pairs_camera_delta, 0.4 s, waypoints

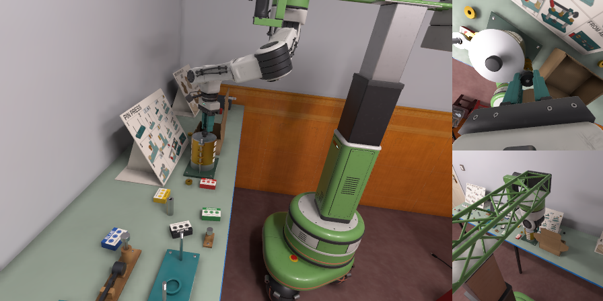R -81 -100 1141, -10 89 44, -58 -41 70, 25. Base. Camera 586, 10 -89 -44

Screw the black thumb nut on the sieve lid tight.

position x=+0 y=+0 z=+0 rotation rx=-4.7 ry=+41.3 rz=+20.4 grip=+15 | base forward=+0 left=+0 turn_left=+0.0
